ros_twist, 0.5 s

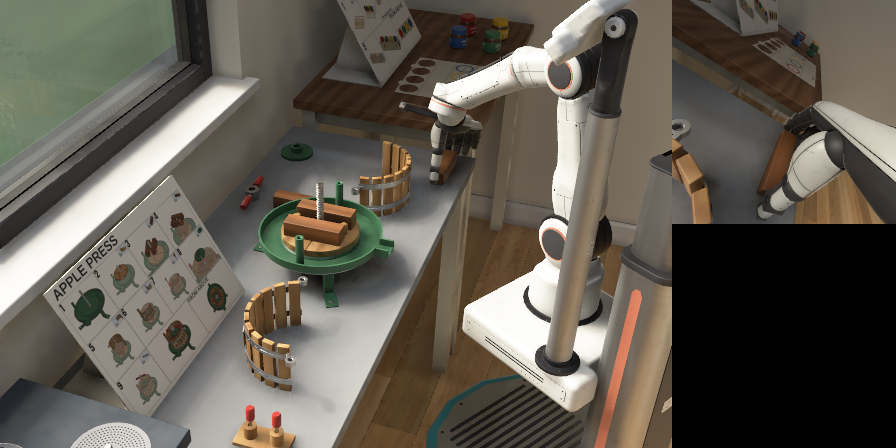R 589 -126 34, 9 0 -100, 51 -86 4, 136, tips 21 -15 175, 30 147 177, 6 147 178, -18 146 173, -40 145 146. Base. Camera -811 1271 1148, 67 -50 -56, -60 -80 0

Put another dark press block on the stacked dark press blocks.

twist: {linear: {x: 0.000, y: 0.000, z: 0.000}, angular: {x: 0.00, y: 0.00, z: 0.00}}
gripper: {position: 0.124}
thumb: {thumb_x: 0.001, thumb_y: 0.014, thumb_z: 0.001}
index: {index_x: 0.000, index_y: -0.009, index_z: 0.000}
middle: {middle_x: 0.000, middle_y: -0.014, middle_z: 0.000}
ring: {ring_x: 0.000, ring_y: -0.014, ring_z: 0.000}
little: {little_x: 0.000, little_y: 0.009, little_z: -0.005}
cmd_vel: {linear: {x: 0.000, y: 0.000}, angular: {z: 0.000}}
